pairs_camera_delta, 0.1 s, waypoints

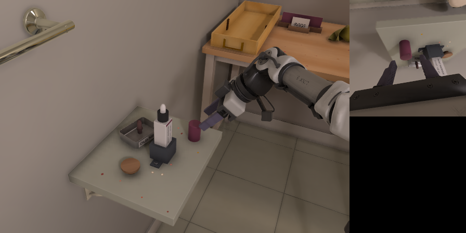R 85 4 814, -61 51 61, -27 59 -76, 56. Camera 571, 2 -80 -60

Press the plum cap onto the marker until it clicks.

position x=-1 y=+7 z=+12 rotation rx=+0.4 ry=-0.9 rz=+2.1
